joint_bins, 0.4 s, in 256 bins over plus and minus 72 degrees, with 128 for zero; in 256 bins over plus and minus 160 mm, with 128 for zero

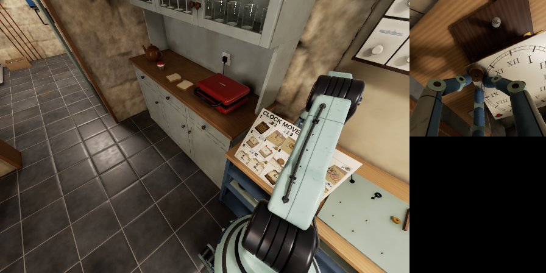R joints 75 56 61 9 61 164, 151 -638 909, 1 0 -100, -45 89 0, 20, tips 0 -20 146, 12 11 144, -14 11 145. Torso joints 281. Base. Camera 34 158 1529, 51 -42 -75, -64 -77 0

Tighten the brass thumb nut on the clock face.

127 128 127 128 129 129 32 128 115 135 133 130 129 123 130 129 128 128 128 128
